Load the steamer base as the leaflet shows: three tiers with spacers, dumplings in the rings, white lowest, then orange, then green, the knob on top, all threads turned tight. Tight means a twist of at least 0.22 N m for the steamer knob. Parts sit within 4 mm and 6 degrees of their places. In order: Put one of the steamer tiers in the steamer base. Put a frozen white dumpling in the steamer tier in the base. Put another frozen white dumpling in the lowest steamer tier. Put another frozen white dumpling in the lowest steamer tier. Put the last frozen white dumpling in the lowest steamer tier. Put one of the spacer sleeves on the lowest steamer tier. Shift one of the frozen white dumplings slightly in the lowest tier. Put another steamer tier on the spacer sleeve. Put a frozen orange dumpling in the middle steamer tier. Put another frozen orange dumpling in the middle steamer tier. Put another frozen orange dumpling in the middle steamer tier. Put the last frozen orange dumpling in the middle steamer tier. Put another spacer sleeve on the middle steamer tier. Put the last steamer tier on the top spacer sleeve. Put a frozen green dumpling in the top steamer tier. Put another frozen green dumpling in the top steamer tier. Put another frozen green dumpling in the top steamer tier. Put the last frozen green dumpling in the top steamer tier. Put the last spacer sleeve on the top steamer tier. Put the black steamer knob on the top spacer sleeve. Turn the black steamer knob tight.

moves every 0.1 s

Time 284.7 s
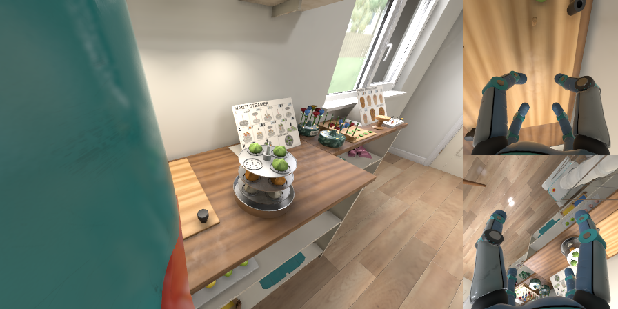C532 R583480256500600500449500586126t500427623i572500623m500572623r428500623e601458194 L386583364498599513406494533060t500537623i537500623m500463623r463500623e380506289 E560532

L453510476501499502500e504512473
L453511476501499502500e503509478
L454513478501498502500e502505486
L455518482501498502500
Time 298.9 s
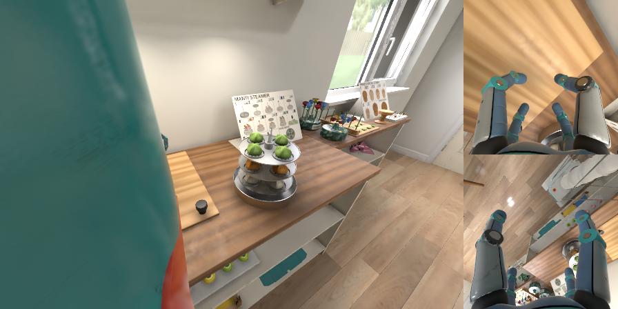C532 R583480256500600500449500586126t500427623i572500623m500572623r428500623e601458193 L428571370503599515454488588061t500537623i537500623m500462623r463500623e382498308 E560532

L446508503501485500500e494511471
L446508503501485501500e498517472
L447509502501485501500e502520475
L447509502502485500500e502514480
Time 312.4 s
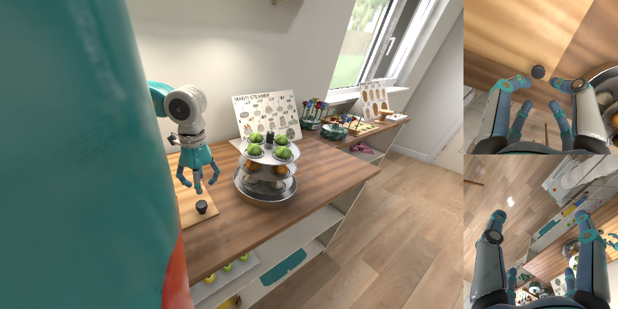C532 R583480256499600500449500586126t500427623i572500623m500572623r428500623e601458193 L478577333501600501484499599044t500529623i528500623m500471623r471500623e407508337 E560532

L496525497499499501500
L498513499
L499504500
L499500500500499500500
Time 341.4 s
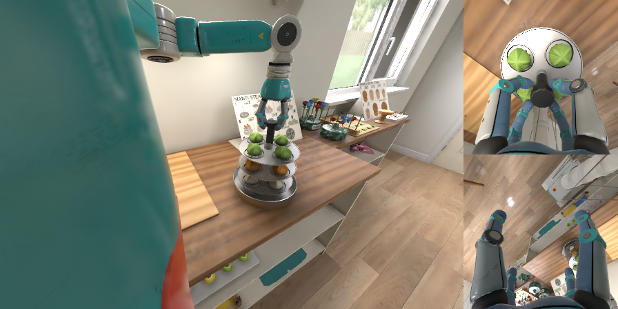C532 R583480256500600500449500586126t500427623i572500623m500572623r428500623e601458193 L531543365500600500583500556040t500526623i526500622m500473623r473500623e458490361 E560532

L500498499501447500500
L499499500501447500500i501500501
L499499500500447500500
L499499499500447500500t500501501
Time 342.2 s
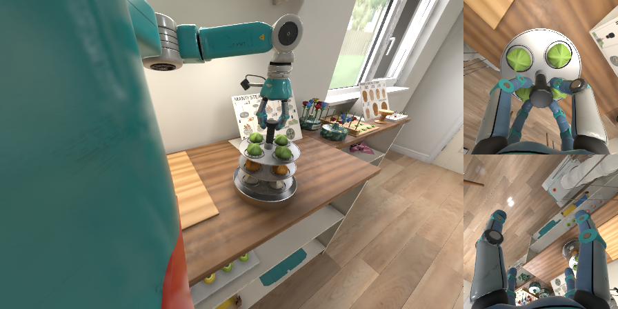C532 R583480256500600500449500586126t500427623i572500623m500572623r428500623e601458193 L531543365500600501443500582042t500528623i528500623m500472623r472500623e459494360 E560532

L499499499500446500500
L500498499500458499500
L499498500500480500500
L499499500500495500500
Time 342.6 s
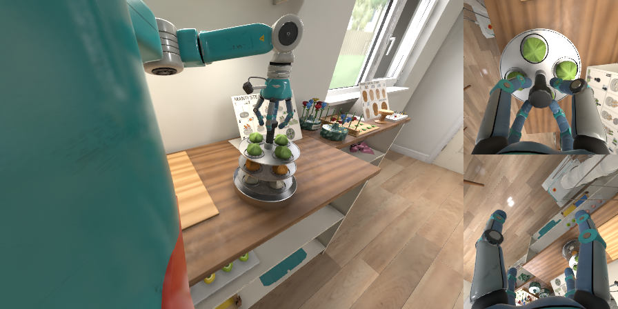C532 R583480256500600500449500586126t500427623i572500623m500572623r428500623e601458193 L531543365500600500407500537043t500528623i528500623m500472623r472500623e459496360 E560532

hold
hold
Lt500494500i494500500m500505500r505500500
hold
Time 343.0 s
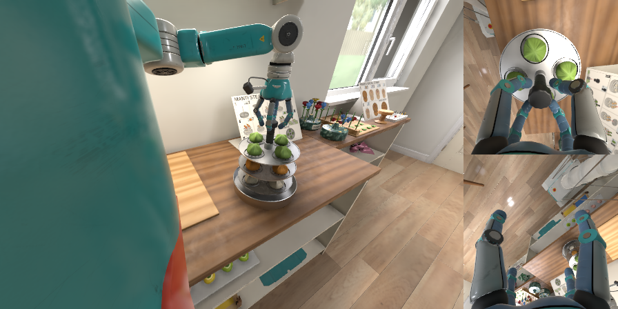C532 R583480256500600500449500586126t500427623i572500623m500572623r428500623e601458193 L531543365500600500407500537038t500525624i525500624m500473623r474500623e459497360 E560532

Lt500494500i494500500m500505500
Lt500494500i494500500r505500500
Lt500494500i499500500m500500499r501500500
Lt500497498i495500498m500506498r505500498
Lt500492496i487500494m500514495r512500495
Lt500488493i480500490m500521491r519500491
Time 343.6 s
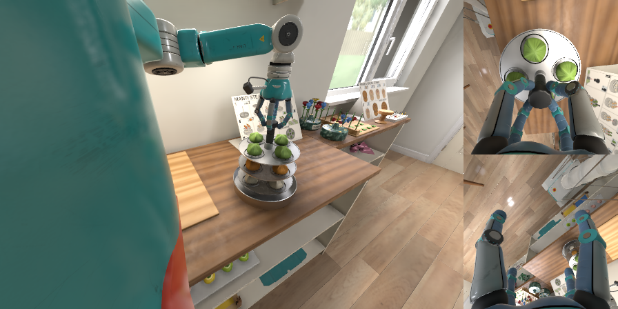C532 R583480256500600500449500586126t500427623i572500623m500572623r428500623e601458193 L531543365500600500407500537031t500520623i521500623m500476623r477500623e459496360 E560532

L499498499500512500500t500487494i480500490m500521491r519500491
L499498499500533500500t500487494
L499498499500548500500
L499498499500553500500
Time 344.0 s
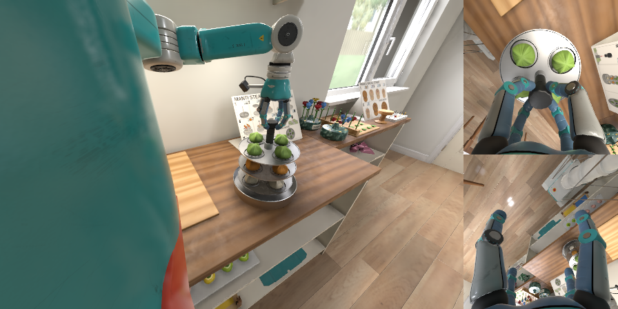C532 R583480256499600500449500586126t500427623i572500623m500572623r428500623e601458193 L531543365500600500438500578030t500520623i521500623m500477623r477500623e459495360 E560532

L499498499500554500500
L499498499500554501500
L499498498500554501500
L498498498499554500500
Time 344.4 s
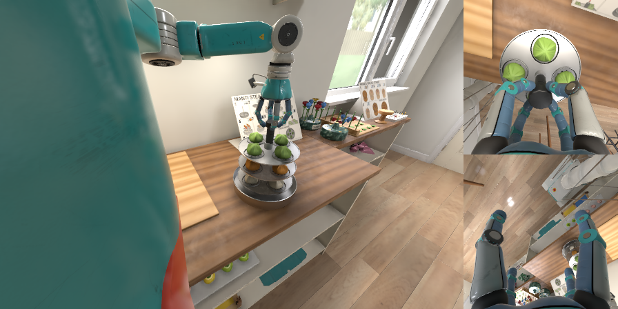C532 R583480256499600500449500586126t500427623i572500623m500572623r428500623e601458193 L531543366500600500513500599030t500520623i521500623m500477623r477500623e459492361 E560532

L498498498499555500500
L498498498500554501500
L497498498500554501500
L497498498500554501500
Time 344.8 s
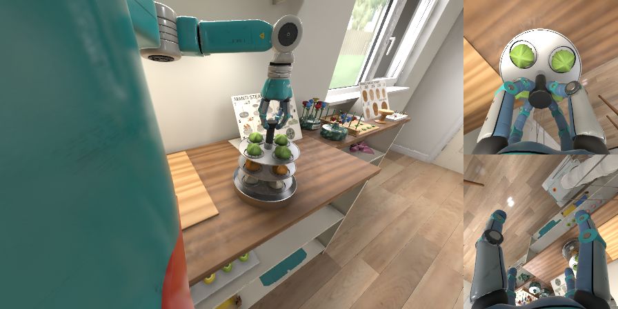C532 R583480256499600500449500586126t500427623i572500623m500572623r428500623e601458193 L532543366500600500581500559030t500520623i521500623m500477623r477500623e458489361 E560532

L497498498500554501500
L496498498500554500500
L496498498499553500500
L496498499500554501500
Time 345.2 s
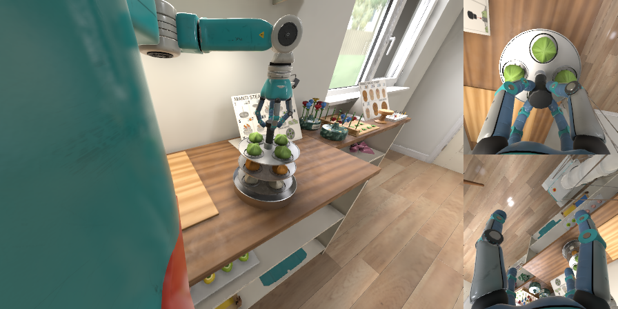C532 R583480256499600500449500586126t500427623i572500623m500572623r428500623e601458193 L532543365501600499598499483030t500520623i521500623m500477623r478500623e458488362 E560532

L496498499500555501500
L495498499500554501500
L495498500500553501500
L496498500500554501500
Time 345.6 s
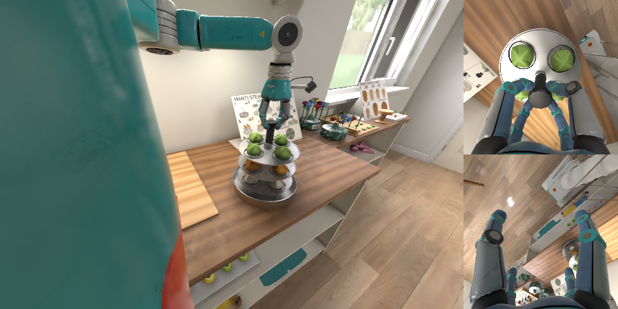C532 R583480256499600500449500586126t500427623i572500623m500572623r428500623e601458193 L532543365500600499556499417030t500520623i521500623m500477623r478500623e459486362 E560532

L496498501500554501500
L496498501500554501500
L496498501500553501500
L496498501500553500500
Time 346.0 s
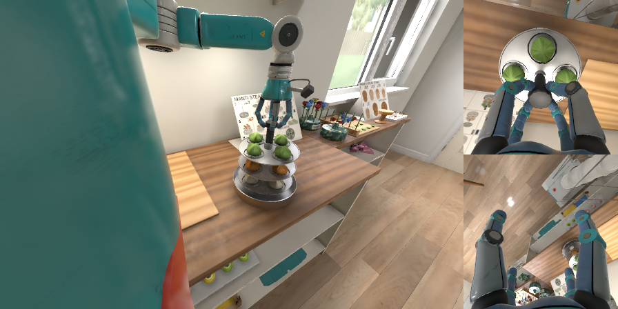C532 R583480256499600500449500586126t500427623i572500623m500572623r428500623e601458193 L531543365500600499478499402030t500520623i521500623m500477623r478500623e459484363 E560532

L497498501500554500500
L497498501500554501500
L497498501500554501500
L498498501500554500500
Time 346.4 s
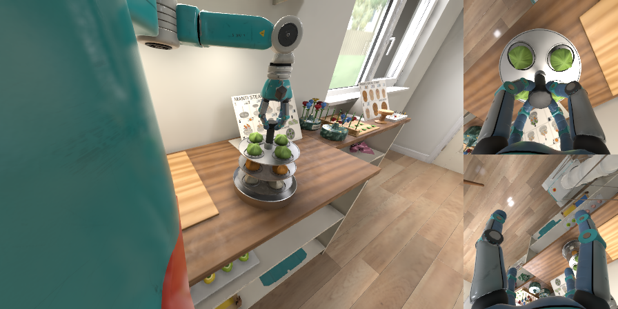C532 R583480256499600500449500586126t500427623i572500623m500572623r428500623e601458193 L531543365500600500415500448030t500520623i521500623m500477623r478500623e459483363 E560532

L498498501500542500500
L498498501501520500500
hold
hold
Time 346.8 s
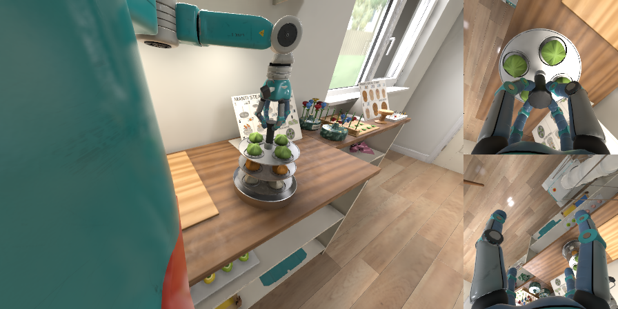C532 R583480256499600500449500586126t500427623i572500623m500572623r428500623e601458193 L531543365500600500404500474030t500520623i521500623m500476623r478500623e459483363 E560532

Lt500491496i485499494m500515494r514499494
L499498501500499500500t500497498i495500498m500505498r505500498
L499498501500497500500t500501500i501500500m500499500r499500500
L499498500500491500500t500502500i502500500m500498500r498500500
L499499500500473500500t500503500i503500500m500497500r497500500
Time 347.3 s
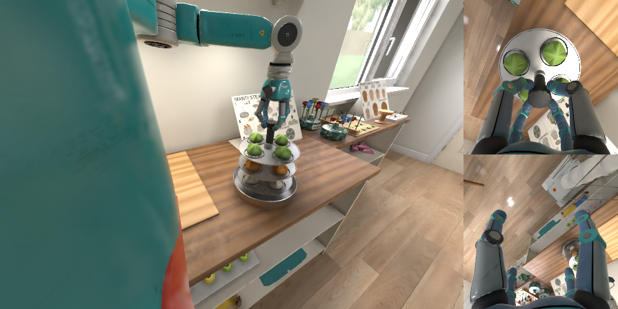C532 R583480256500600500449500586126t500427623i572500623m500572623r428500623e601458193 L531543365500600500407500464034t500522623i524500624m500474624r476500623e459483363 E560532

L499499500501456500500t500504500i503500500m500497500r496500500
L499499500501448500500t500505500i504500499m500496500e500507499
L499499499500447500500t500504500i504500499m500499500
L499499499500446499500i502500500
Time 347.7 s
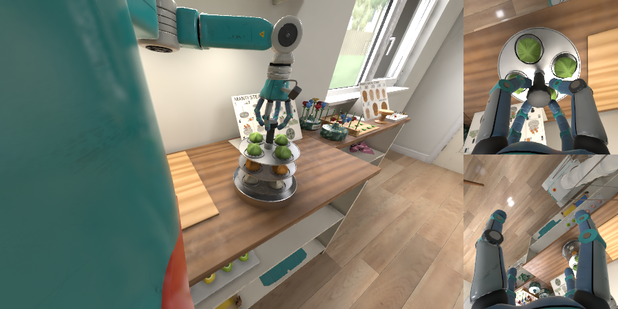C532 R583480256499600500449500586126t500427623i572500623m500572623r428500623e601458193 L531543365499600500458500409042t500527623i528500623m500471624r473500623e459485362 E560532

L499498500501446499500i501500500
L499498500500447500500
L499499499500447500500
L499499499500447500500
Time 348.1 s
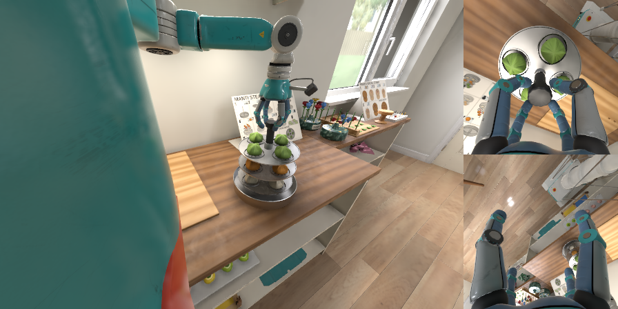C532 R583480256500600500449500586126t500427623i572500623m500572623r428500623e601458193 L531543365499600500536500407042t500527623i528500623m500472624r473500623e459486362 E560532

L500498499501446499500
L500498500501447499500
L499499499500447500500
L499499499500447500500
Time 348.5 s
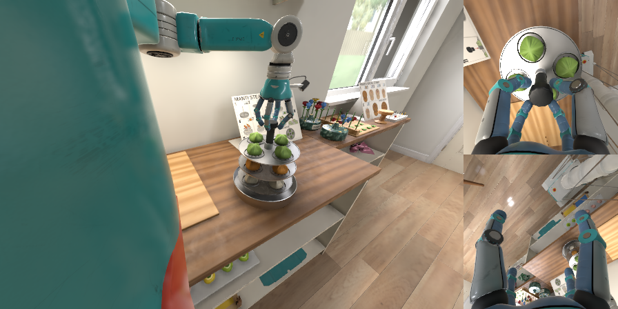C532 R583480256500600500449500586126t500427623i572500623m500572623r428500623e601458193 L531543365500600499592500460042t500527623i528500623m500472624r473500623e459487362 E560532

L499499500501446500500
L499499500501446500500
L499498499500447499500
L500498499500447499500
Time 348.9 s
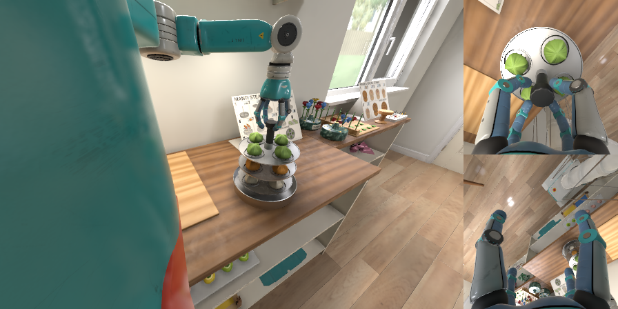C532 R583480256500600500449500586126t500427623i572500623m500572623r428500623e601458193 L531543365500600499593500538042t500527623i528500623m500472624r473500623e458489362 E560532

L499499500501447500500
L499499500501447500500
L499498499500447499500
L499498499500446499500
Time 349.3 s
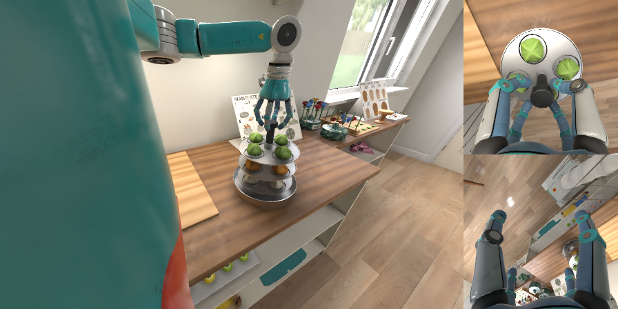C532 R583480256499600500449500586126t500427623i572500623m500572623r428500623e601458193 L531543365501600500538500593042t500527623i528500623m500472624r473500623e458491361 E560532

L500499499500446500500
L500499499500447500500
L499499500500446500500
L499498500500446500500
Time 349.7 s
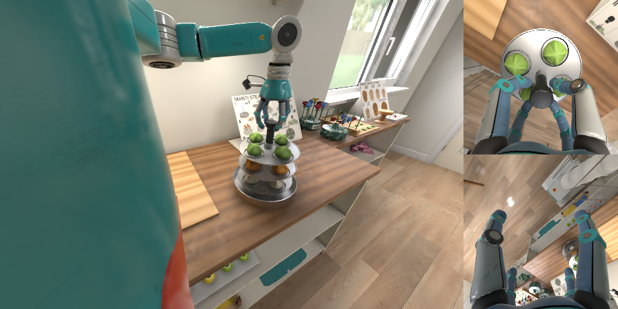C532 R583480256499600500449500586126t500427623i572500623m500572623r428500623e601458193 L531543365500600500460500592042t500527623i528500623m500472624r473500623e458493361 E560532

L499498499501447500500e502510497
L499499499501447500500
L499499499500450500500
L500498500500469500500
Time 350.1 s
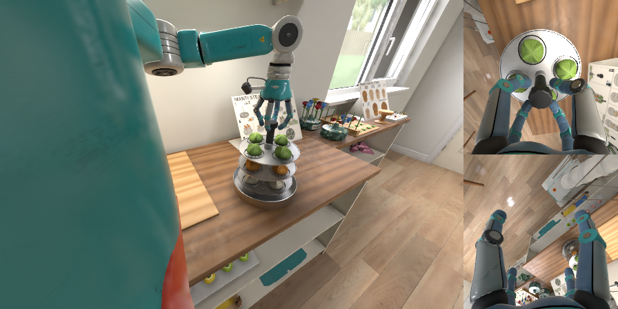C532 R583480256500600500449500586126t500427623i572500623m500572623r428500623e601458193 L531543365500600500409500541042t500527623i528500623m500472624r473500623e459497360 E560532

L500499500500489500500
hold
hold
Lt500496500i496500500m500505500r504500500
Lt500495500i495500500m500506500
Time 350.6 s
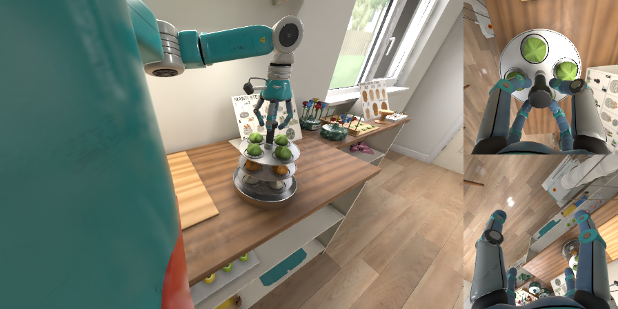C532 R583480256500600500449500586126t500427623i572500623m500572623r428500623e601458193 L531543365500600500407500537039t500526623i527500623m500473624r474500623e459497360 E560532

Lt500495500m500506500r505500500
Lt500495500i495500500m500506499r505500500
Lt500495500i495500500m500501499r502500500
Lt500500499i495500500r499500500
Lt500497498i496500498m500507497r506500498
Lt500492496i489500495m500516494r514500494
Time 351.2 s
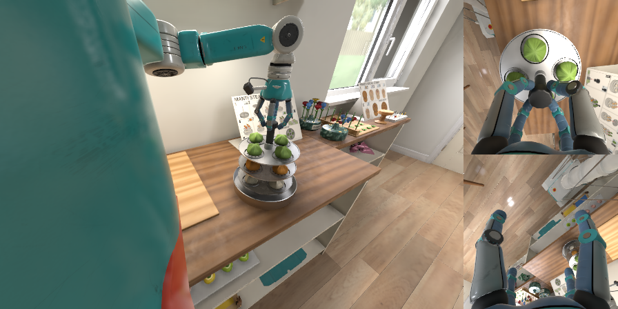C532 R583480256500600500449500586126t500427623i572500623m500572623r428500623e601458193 L531543365500600500407500537033t500522623i522500624m500475623r476500623e460497360 E560532

L499499500500503500500t500490496i487500494m500517493r516500493
L499498500500521500500m500516494r515500494
L498498499500541500500
L498498499500550500500
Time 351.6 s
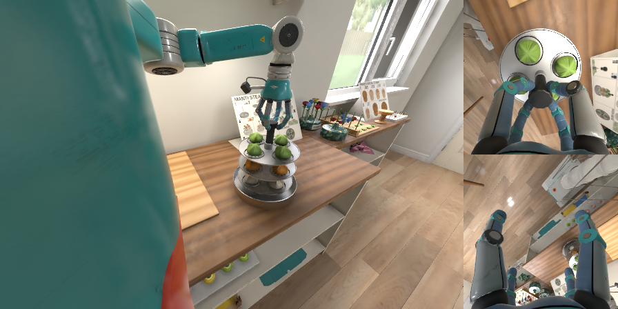C532 R583480256499600500449500586126t500427623i572500623m500572623r428500623e601458193 L531544365500600500423500564030t500521623i521500623m500477623r477500623e459496360 E560532

L498498499500552500500t500490496i487500494r515500494
L498498499500552500500t500489495i485500493m500518492r517500492
L498498499500552500500t500488495i483500492m500520492r519500492
L498498499500553501500t500487495m500520491r520500491
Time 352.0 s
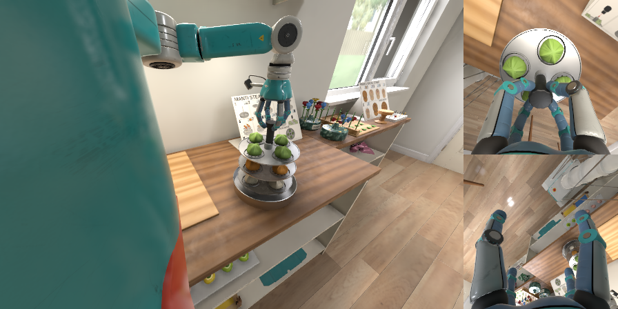C532 R583480256499600500449500586126t500427623i572500623m500572623r428500623e601458193 L531544365501600500490500599030t500521623i521500623m500477623r477500623e458493361 E560532

L498498499500552501500
L498498499499552501500t500487494m499520491
L498499499499552500500
L497499499500553500500
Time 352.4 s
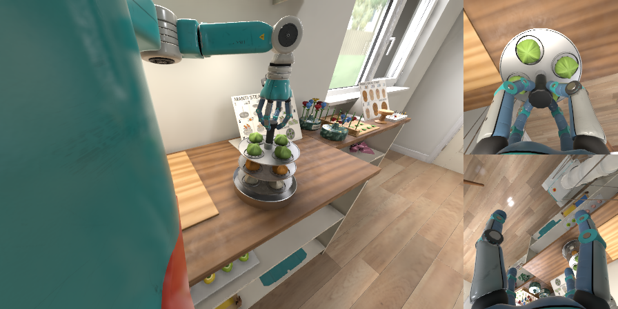C532 R583480256499600500449500586126t500427623i572500623m500572623r428500623e601458193 L532544365500600500563500578029t500521623i521500623m500478623r478500623e459490361 E560532

L497498498500552501500
L497499499500552501500
L497499499500552501500
L497498499500552501500
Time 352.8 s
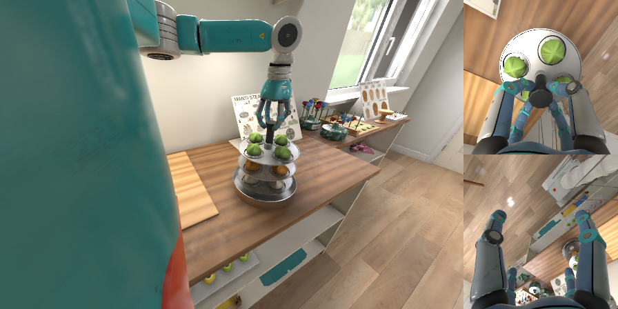C532 R583480256499600500449500586126t500427623i572500623m500572623r428500623e601458193 L532544365500600500599500511029t500521623i521500623m500478623r478500623e459488362 E560532

L496499499499552501500
L496499499499552501500
L496499499500552501500
L496499500500552500500
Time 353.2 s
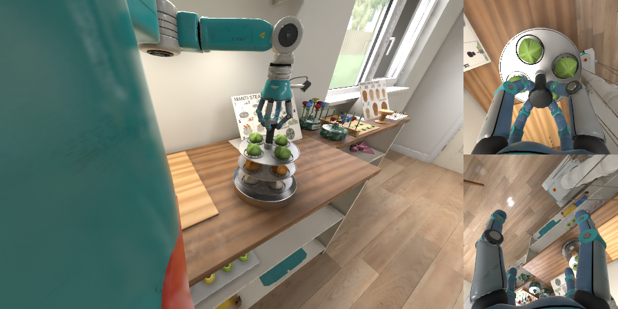C532 R583480256499600500449500586126t500427623i572500623m500572623r428500623e601458193 L532544365500600500579500439029t500521623i521500623m500478623r478500623e459487362 E560532

L496499500500552500500
L496499500500553501500
L497499500500552501500i482500491m499520491r518500491
L497499500500543501500
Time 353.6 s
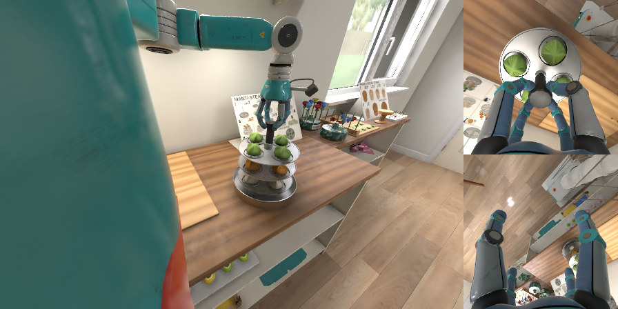C532 R583480256499600500449500586126t500427623i572500623m500572623r428500623e601458193 L532544365500600500514500401029t500521623i521500623m500478623r478500623e459485362 E560532

L497499500500535501500
L497499500500532501500
L497499500500532500500
L497499500500532500500
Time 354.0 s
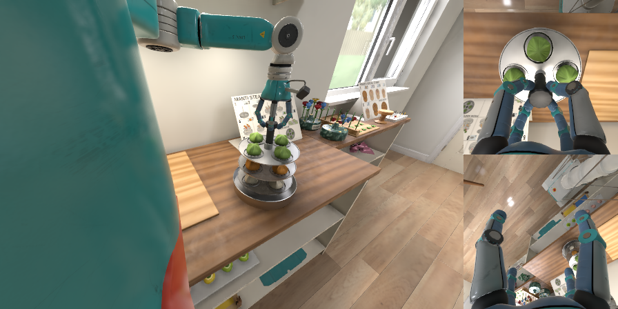C532 R583480256499600500449500586126t500427623i572500623m500572623r428500623e601458193 L531544365500600500467500406029t500521623i522500623m500478623r479500623e459484363 E560532

L497499500500533500500
L498499500500533500500m499520491r516500493
L499499499500532501500i479500490m499519491
L499499499500532501500
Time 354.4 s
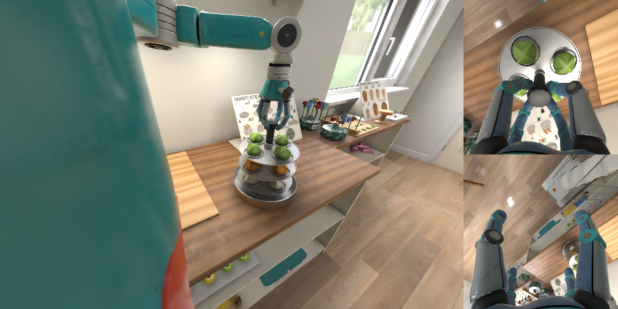C532 R583480256499600500449500586126t500427623i572500623m500572623r428500623e601458193 L531544366500600500429500429029t500521623i524500623m500478623r481500622e459483363 E560532

L499499499500533500500
L498499499500533500500
L498499499500530500500
L499500498500520500500m500520491r513500494
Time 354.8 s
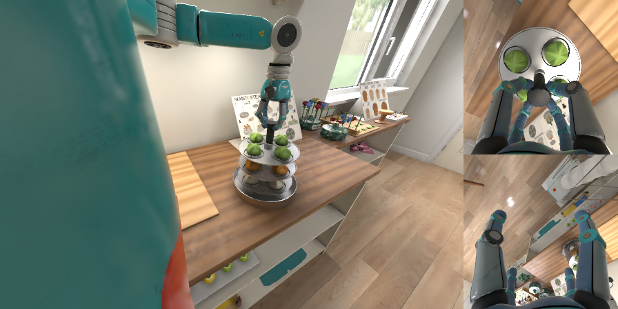C532 R583480256499600500449500586126t500427623i572500623m500572623r428500623e601458193 L531543366500600500406500467029t500520623i523500623m500477623r481500622e459483363 E560532

hold
hold
hold
Lt500494497i489500496m501511496r508500497
Lt500499500i499500500m500501500r501500500
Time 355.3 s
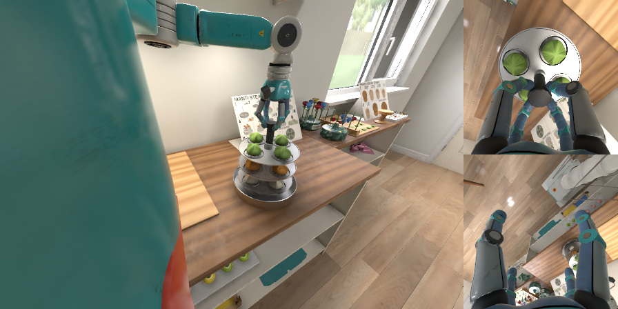C532 R583480256499600500449500586126t500427623i572500623m500572623r428500623e601458193 L531543365500600500404500472030t500521623i523500623m500477624r480500622e459483363 E560532

Lt500501500i502500500m500499500r499500500
Lt500503500i503500500m500498500r498500500
Lt500504500i503500500m500497500r497500500
Lt500509500i508500500m500493499r491500500
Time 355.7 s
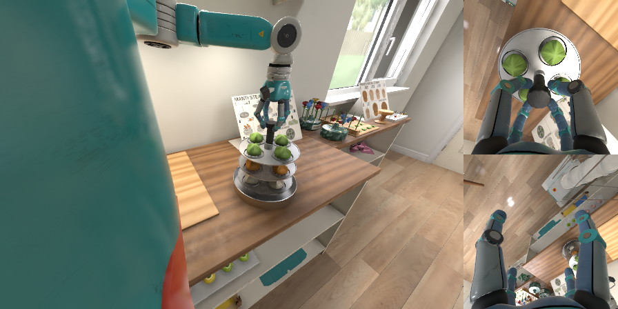C532 R583480256499600500449500586126t500427623i572500623m500572623r428500623e601458193 L531544365500600500404500474037t500524623i526500623m500473624r477500623e459483363 E560532

Lt500513500i511500500m500487499r486500500
Li509500500m500490499
Lm500494500
hold
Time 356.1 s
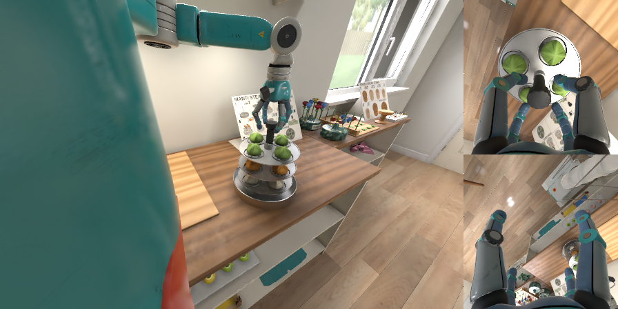C532 R583480256500600500449500586126t500427623i572500623m500572623r428500623e601458193 L531544365500600500403500474059t500536623i536500623m500463623r464500623e459483363 E560532

L499490499
L499476498r500500501
L497470493501495499500
L493475483502489498500
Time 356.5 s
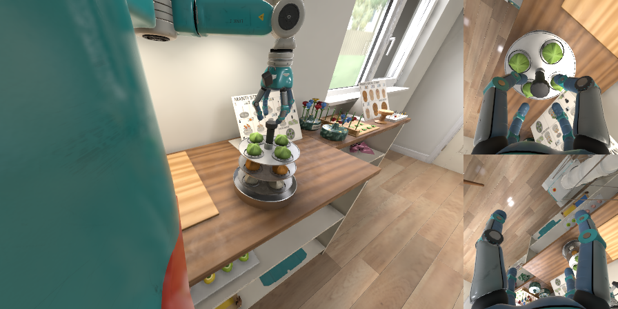C532 R583480256499600500449500586126t500427623i572500623m500572623r428500623e601458193 L530535363501600501405501469059t500536623i536500623m500463623r464500623e458479363 E560532

L491483476503485497500
L490490473503483496500
L490495472503483495500
L490496473503483495500
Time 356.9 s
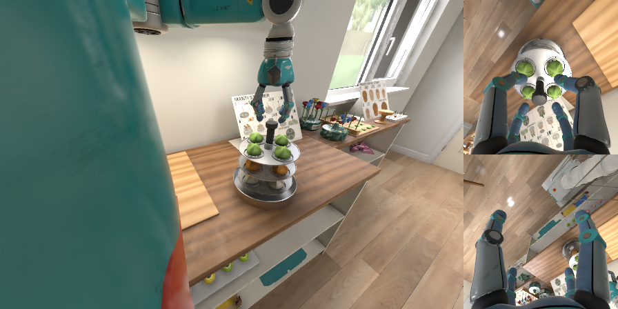C532 R583480256499600500449500586126t500427623i572500623m500572623r428500623e601458193 L527532352506600507416509447059t500536623i536500623m500463623r464500623e453476363 E560532

L491495473502482495500
L491495473502482495500
L490496473502483495500
L491496474501484495500
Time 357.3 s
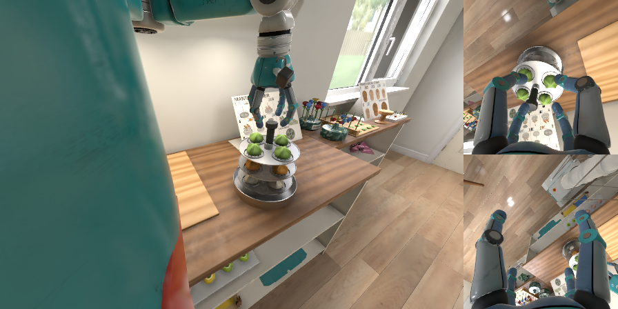C532 R583480256499600500449500586126t500427623i572500623m500572623r428500623e601458193 L523530340511599513433517428059t500536623i536500623m500463623r464500623e451476363 E560532

L492496478501487495500
L494497484501490496500
L496497490500493497500
L498498495500497499500
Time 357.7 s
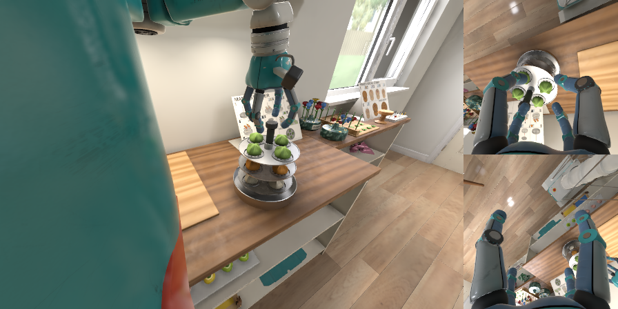C532 R583480256499600500449500586126t500427623i572500623m500572623r428500623e601458193 L521529334514598515444521420059t500536623i536500623m500463623r464500623e451476363 E560532

hold
hold
hold
hold
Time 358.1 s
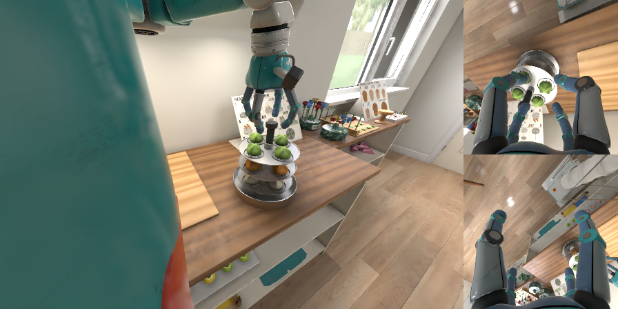C532 R583480256500600500449500586126t500427623i572500623m500572623r428500623e601458193 L521529334514598515444521420059t500536623i536500623m500463623r464500623e451477363 E560532

hold
hold
hold
hold
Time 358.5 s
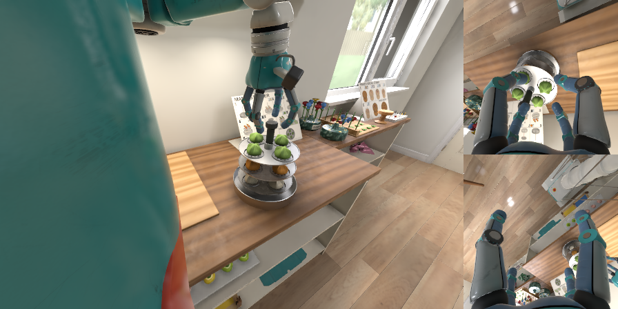C532 R583480256500600500449500586126t500427623i572500623m500572623r428500623e601458193 L521529334514598515444521420059t500536623i536500623m500463623r464500623e451477363 E560532

done
